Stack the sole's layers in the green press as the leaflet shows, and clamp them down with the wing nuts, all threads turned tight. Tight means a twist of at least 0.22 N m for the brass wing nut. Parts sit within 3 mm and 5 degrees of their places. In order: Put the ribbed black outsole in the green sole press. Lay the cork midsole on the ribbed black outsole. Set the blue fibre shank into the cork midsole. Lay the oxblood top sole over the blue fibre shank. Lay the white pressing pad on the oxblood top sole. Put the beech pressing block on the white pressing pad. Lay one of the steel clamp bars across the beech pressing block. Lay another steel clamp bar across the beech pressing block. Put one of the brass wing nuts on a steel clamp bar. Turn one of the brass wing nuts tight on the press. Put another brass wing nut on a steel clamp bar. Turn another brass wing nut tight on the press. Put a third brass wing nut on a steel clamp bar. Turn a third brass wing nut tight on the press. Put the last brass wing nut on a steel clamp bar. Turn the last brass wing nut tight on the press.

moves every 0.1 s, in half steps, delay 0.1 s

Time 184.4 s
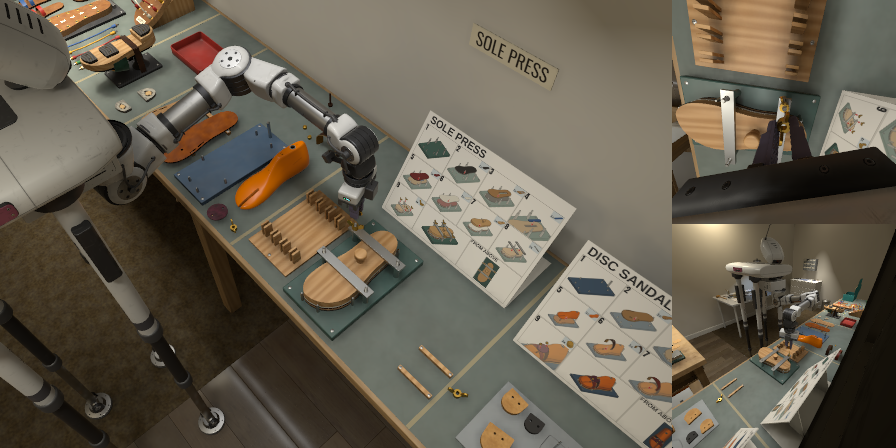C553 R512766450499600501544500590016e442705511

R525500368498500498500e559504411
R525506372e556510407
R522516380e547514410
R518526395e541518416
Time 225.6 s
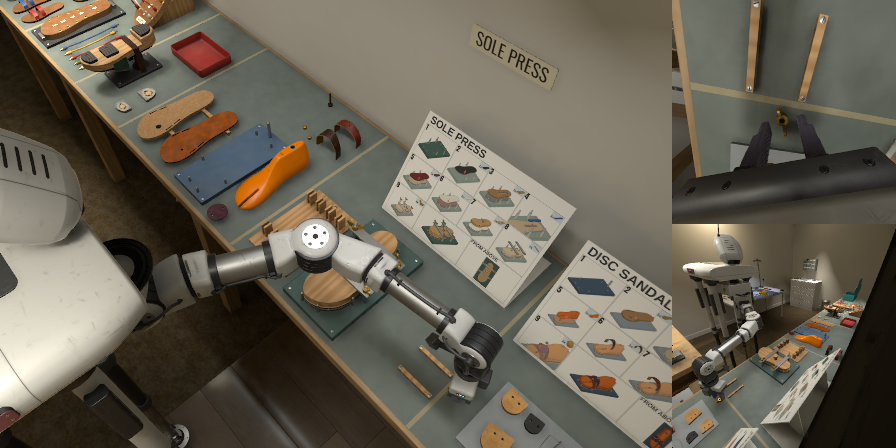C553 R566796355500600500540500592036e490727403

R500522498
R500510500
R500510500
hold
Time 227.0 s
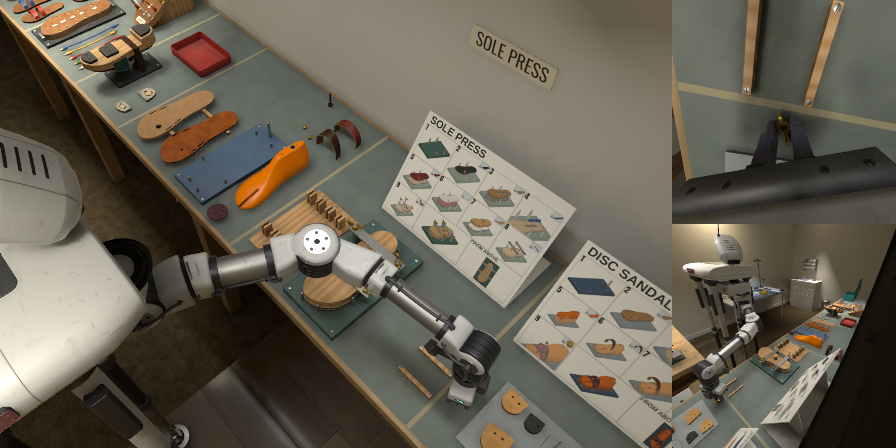C553 R566801354500600500539500592017e491729403

R500500502
R493482507500502500500
R484460517500504500500
R468432539500508500500e476454558
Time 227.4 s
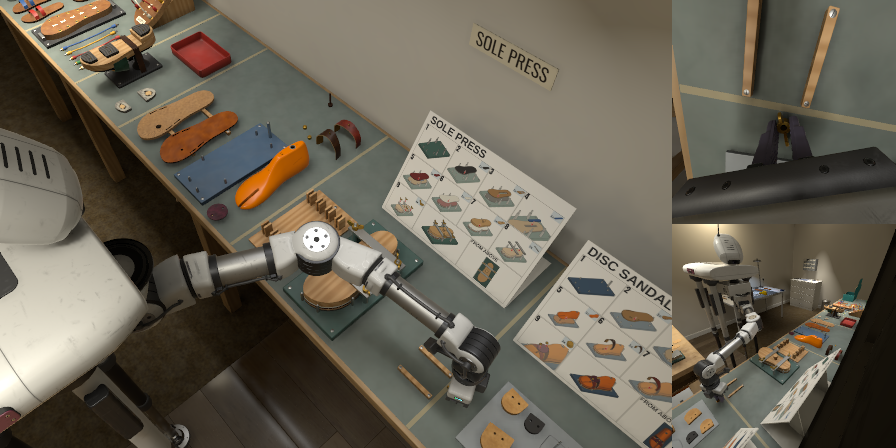C553 R565799355500600500540500592017e490729403

R450418559500512500500e464444581
R437414572500516500500e450444596
R432418576500518502500e443448593
R428430581500518502500e437452588
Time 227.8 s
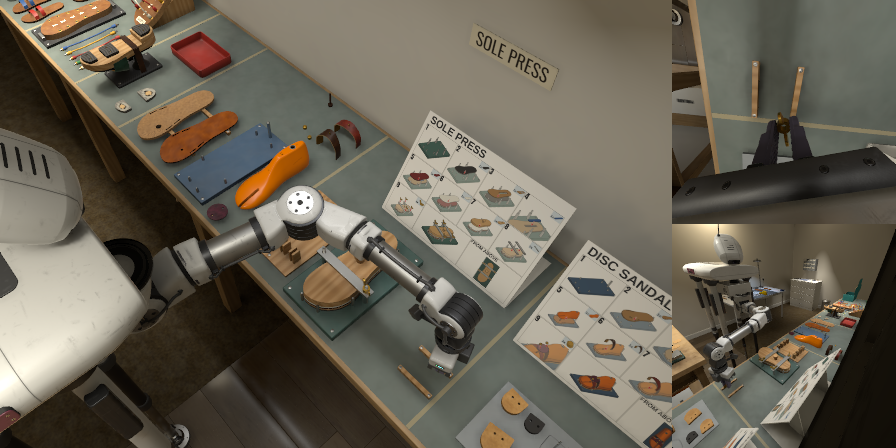C553 R555783366501600500548499588017e483719418

R425444587500518502500e429460587
R418462592500518502500e419474590
R416476598500516502500e413484588
R412490600500516502500e405492585
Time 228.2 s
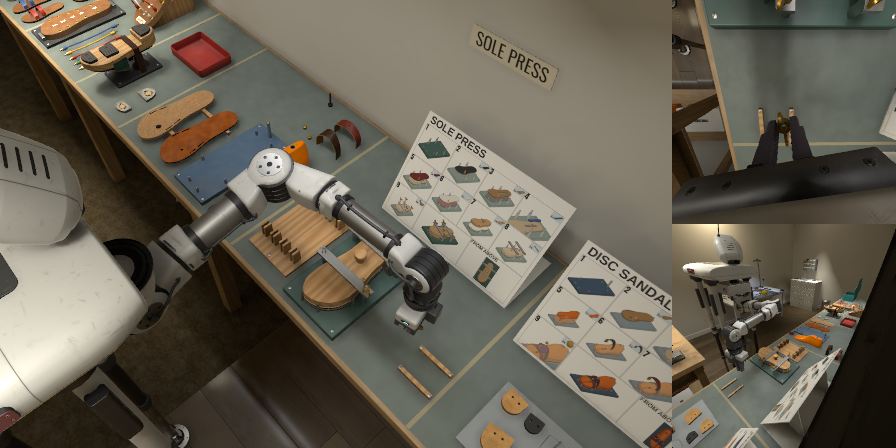C553 R539773384501600500558500581017e469711436

R411498602500518502500e398496580
R411500602500518502500e390496573
R411500604500518502500e387500565
R409500603500518502500e384504557
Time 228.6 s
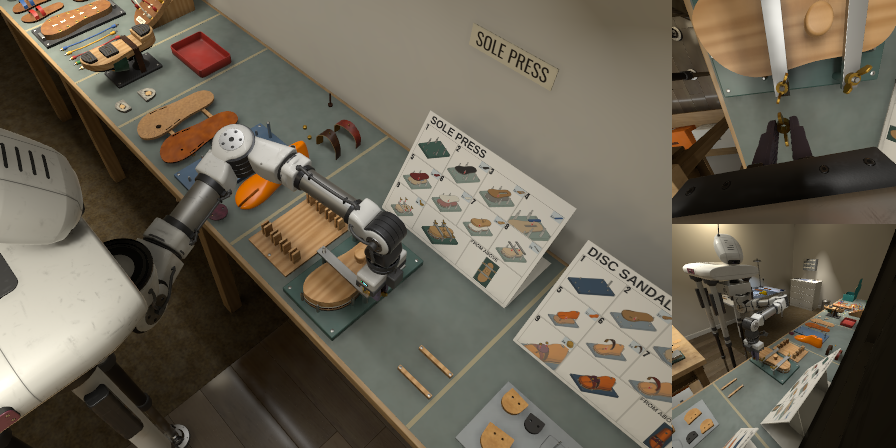C553 R521772404500600500567500574017e448709452

R409500603500518502500e381508548
R411502602500516500500e380508538
R416504598500516500500e383508528
R430510579500514500500
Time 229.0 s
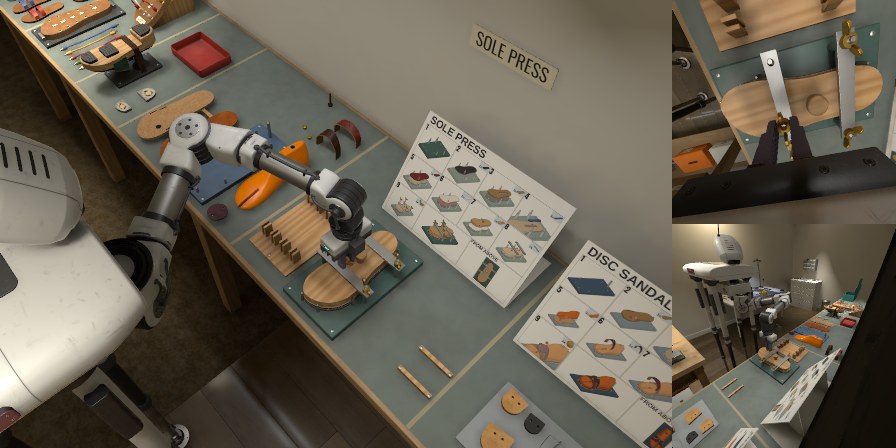C553 R503772424501600500576500565017e424711462

R450518555502510502500
R475516530502506502500
R491508511
hold
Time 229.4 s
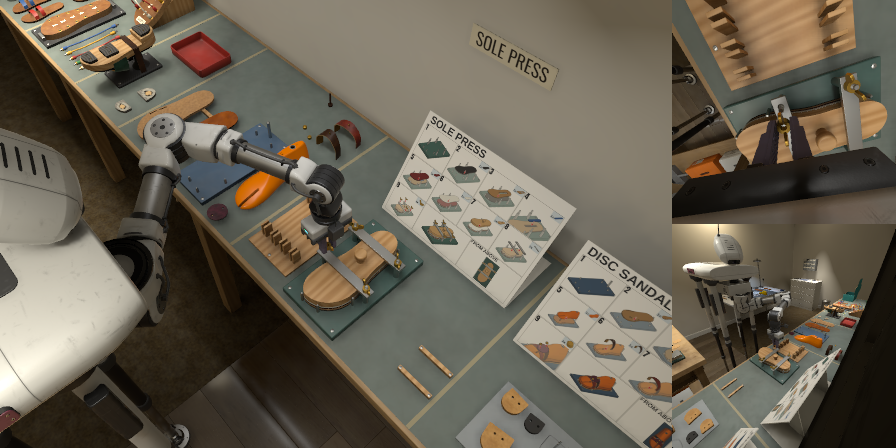C553 R494775434500600500580500560017e409713465

hold
hold
R498502502
R495506506
R493510511
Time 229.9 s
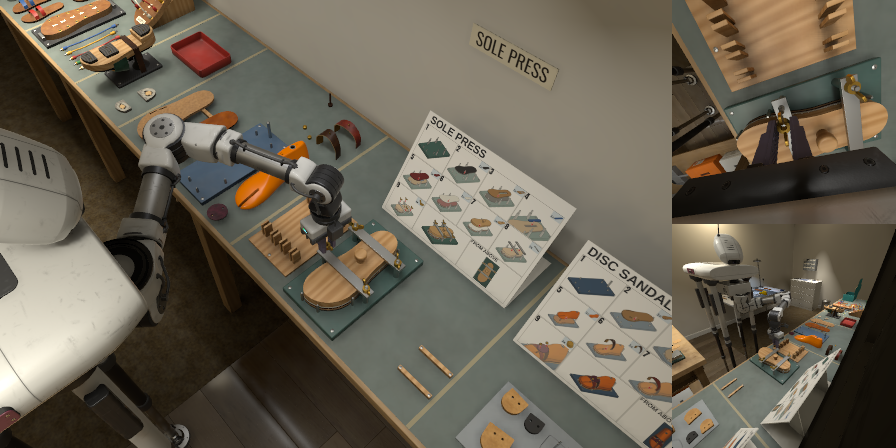C553 R494775435500600500580500560017e409713465

R491514513
R493516511
R495516506
R500512502
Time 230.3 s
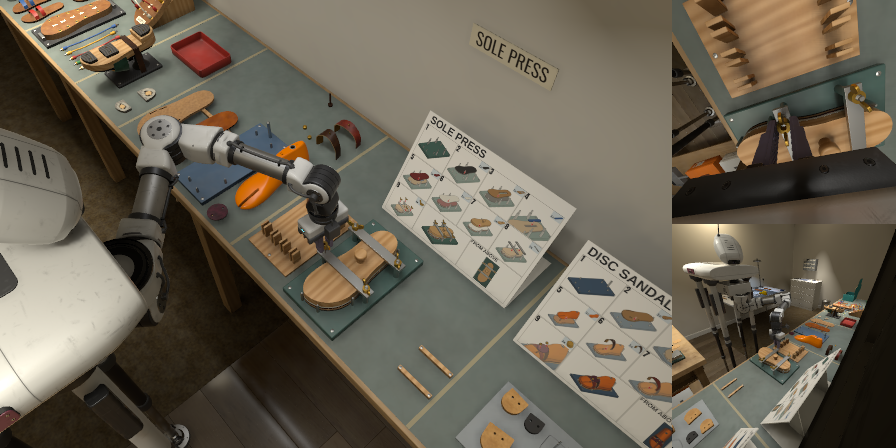C553 R492778437500600500580500560017e406715465

R500508500
hold
R500502500
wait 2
R500504500
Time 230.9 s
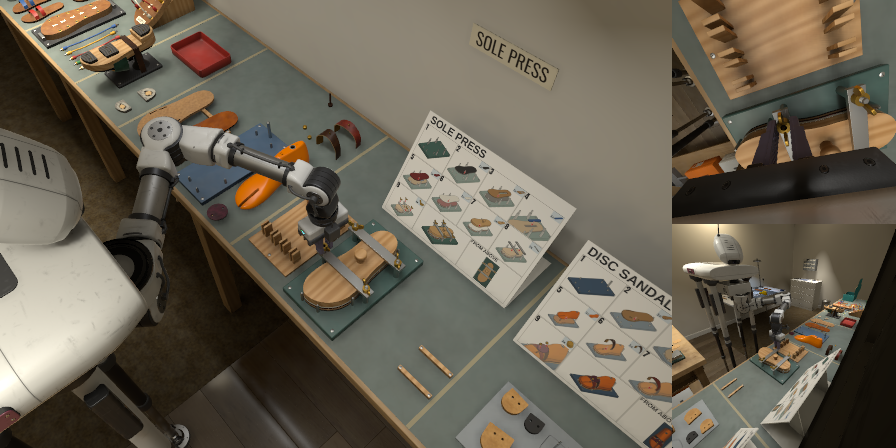C553 R492779437500600500580500560017e406716465

R500510500
R500514500
R500512500500508500500e500500500
R500506502500546500500e500502500
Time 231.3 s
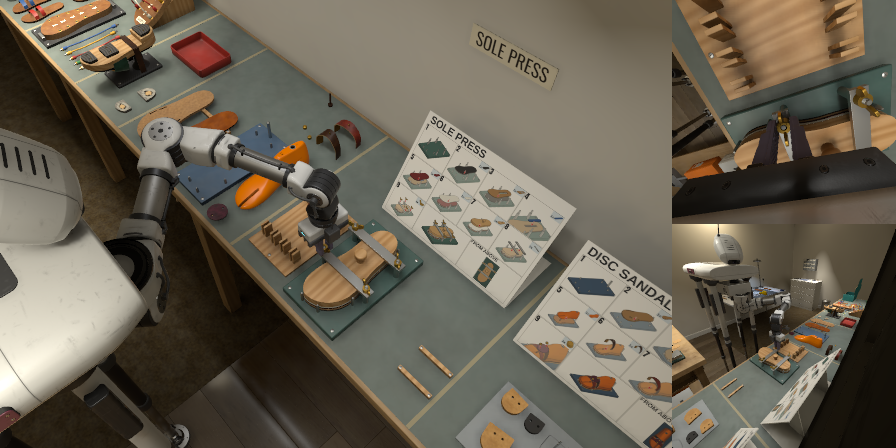C553 R492781437500600500580500560017e407717465

R500502502500590500500
R500502502500614500500e498514502
R500502502500620500500
R500502502500622500500e498514502
